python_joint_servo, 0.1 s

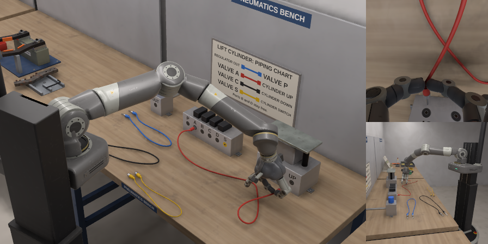R joints 19 82 -57 69 -86 -62 38, 552 -545 55, 14 -16 -98, 29 95 -11, 1, tips 0 -16 159, 30 115 164, 0 9 161, -30 115 165. Torso joints 874. Base. Camera -958 -1121 1401, 70 46 -54, 55 -84 0
arm.servo_j([0.329, 1.434, -0.993, 1.202, -1.505, -1.077, 0.668])
arm.gripper.move(0.001)
arm.move_thumb(0.000, -0.016, 0.159)
arm.move_index(0.030, 0.115, 0.164)
arm.move_middle(0.000, 0.009, 0.161)
arm.move_ring(-0.030, 0.115, 0.165)
torso.move(0.874)
base.move(0.000, 0.000, 0.000)

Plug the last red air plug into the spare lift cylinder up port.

arm.servo_j([0.336, 1.476, -1.002, 1.125, -1.527, -1.065, 0.774])
arm.gripper.move(0.000)
arm.move_thumb(0.000, -0.011, 0.156)
arm.move_index(0.030, 0.116, 0.165)
arm.move_middle(0.000, 0.001, 0.157)
